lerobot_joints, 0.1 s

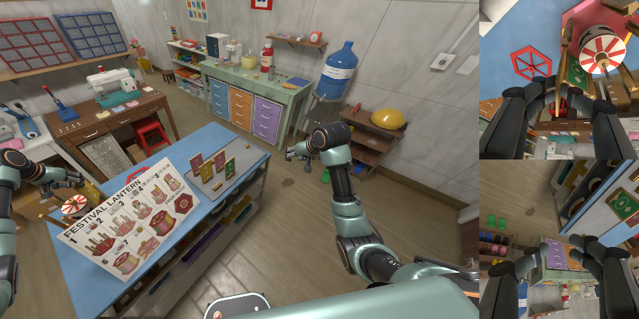R joints 20 20 117 20 -106 -66, 563 -305 319, 50 0 -87, 23 97 13, 26, tips 0 -22 146, 12 21 146, -12 21 147. L joints 36 44 61 43 -84 -95, 607 579 252, 36 -2 -93, -24 97 -11, 0, tips 0 7 144, 12 -7 146, -12 -8 146. Torso joints 842. Base. Camera 134 -11 803, 68 -10 -73, -15 -99 0
{"right_j1.pos": 20.5, "right_j2.pos": 19.5, "right_j3.pos": 116.7, "right_j4.pos": 20.2, "right_j5.pos": -105.6, "right_j6.pos": -65.8, "right_grip.pos": 21, "right_thumb_x.pos": 0.0, "right_thumb_y.pos": -22.2, "right_thumb_z.pos": 145.7, "right_index_x.pos": 11.5, "right_index_y.pos": 21.3, "right_index_z.pos": 146.4, "right_middle_x.pos": -11.5, "right_middle_y.pos": 21.1, "right_middle_z.pos": 146.6, "left_j1.pos": 36.2, "left_j2.pos": 43.7, "left_j3.pos": 61.0, "left_j4.pos": 43.3, "left_j5.pos": -83.8, "left_j6.pos": -94.7, "left_grip.pos": 0, "left_thumb_x.pos": 0.0, "left_thumb_y.pos": 7.2, "left_thumb_z.pos": 144.4, "left_index_x.pos": 11.5, "left_index_y.pos": -7.2, "left_index_z.pos": 145.9, "left_middle_x.pos": -11.5, "left_middle_y.pos": -7.5, "left_middle_z.pos": 145.7, "t1.pos": 841.7, "forward.pos": 0.0, "left.pos": 0.0, "turn_left.pos": 0.0}

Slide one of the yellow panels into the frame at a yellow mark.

{"right_j1.pos": 20.4, "right_j2.pos": 19.5, "right_j3.pos": 116.7, "right_j4.pos": 20.2, "right_j5.pos": -105.6, "right_j6.pos": -65.8, "right_grip.pos": 21, "right_thumb_x.pos": 0.0, "right_thumb_y.pos": -22.3, "right_thumb_z.pos": 145.7, "right_index_x.pos": 11.5, "right_index_y.pos": 21.4, "right_index_z.pos": 146.3, "right_middle_x.pos": -11.5, "right_middle_y.pos": 21.2, "right_middle_z.pos": 146.6, "left_j1.pos": 34.6, "left_j2.pos": 42.2, "left_j3.pos": 57.9, "left_j4.pos": 42.8, "left_j5.pos": -79.5, "left_j6.pos": -96.5, "left_grip.pos": 0, "left_thumb_x.pos": 0.0, "left_thumb_y.pos": -20.5, "left_thumb_z.pos": 126.7, "left_index_x.pos": 11.5, "left_index_y.pos": 16.7, "left_index_z.pos": 132.9, "left_middle_x.pos": -11.5, "left_middle_y.pos": 15.4, "left_middle_z.pos": 132.8, "t1.pos": 841.7, "forward.pos": 0.1, "left.pos": 0.0, "turn_left.pos": 0.0}
